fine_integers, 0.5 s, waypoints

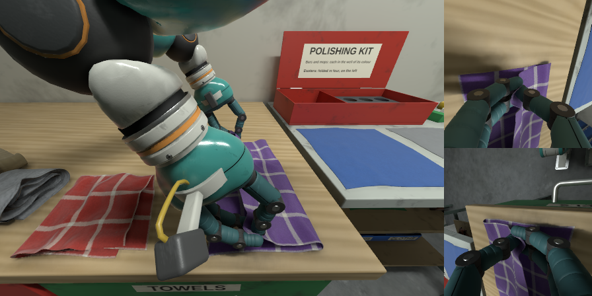R 310 -39 860, 0 -50 -87, -1 87 -50, 0, tips 0 -6 143, 12 -1 145, -12 3 146. L 563 -35 858, 1 -50 -87, 1 -87 50, 0, tips 0 4 145, 12 -2 147, -12 -1 147. Base. Head 0 33. Camera 197 0 1055, 84 0 -54, 0 -100 0
31025,-3889,85974,109,-30333,8131,0,0,-583,14253,1152,-72,14455,-1151,269,14566,56283,-3519,85812,26229,140,45,0,0,360,14475,1152,-174,14738,-1152,-106,14689,0,0,0,-5,5757

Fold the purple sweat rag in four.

31171,-2656,85605,122,-30348,8005,0,0,733,13531,1151,-1062,13895,-1151,-1152,13816,56490,-2435,85540,26333,123,52,0,0,-1685,13260,1151,1561,13755,-1151,1600,13738,3,4,-6,4,5757
